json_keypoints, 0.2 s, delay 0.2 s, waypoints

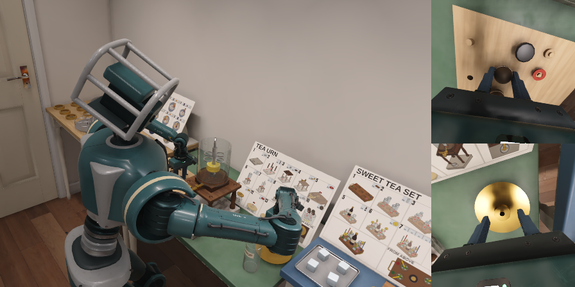R 524 -193 56, 1 0 -100, 21 -98 0, 60. L 386 360 39, 0 0 -100, -98 -21 0, 37. Base. Camera -192 -808 907, 49 74 -45, 85 -52 7
{"right": {"points": [523.2, -192.8, 176.0, 516.0, -153.8, 55.9, 532.5, -232.2, 56.2]}, "left": {"points": [386.7, 360.7, 159.4, 358.5, 354.3, 39.5, 414.0, 366.3, 39.2]}, "base": [0.0, 0.0, 0.000]}

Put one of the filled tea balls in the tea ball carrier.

{"right": {"points": [523.5, -193.3, 176.2, 516.2, -154.3, 56.1, 532.8, -232.7, 56.4]}, "left": {"points": [386.1, 361.0, 199.4, 359.6, 354.2, 79.4, 412.8, 366.4, 79.4]}, "base": [0.3, -0.3, 0.000]}
